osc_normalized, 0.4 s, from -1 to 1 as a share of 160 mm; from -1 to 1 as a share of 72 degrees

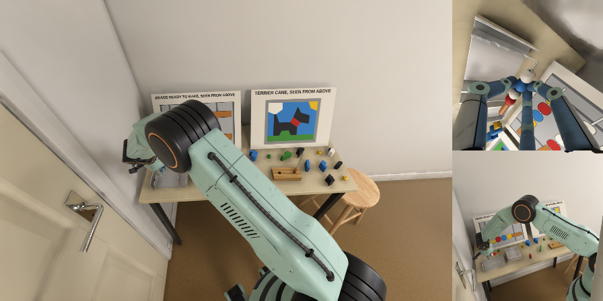R 633 176 842, 43 -26 -87, 79 -36 50, 10, tips 0 -28 146, 6 2 147, -5 2 147. Base. Camera 42 173 1519, 58 -31 -75, -47 -88 0

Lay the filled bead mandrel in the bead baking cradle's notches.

[0.012, 0.026, -0.107, 0.000, 0.000, 0.000, 0.76, 0.000, 0.000, 0.000, 0.000, 0.000, 0.000, 0.000, 0.000, 0.000, 0.000, 0.000, 0.000]
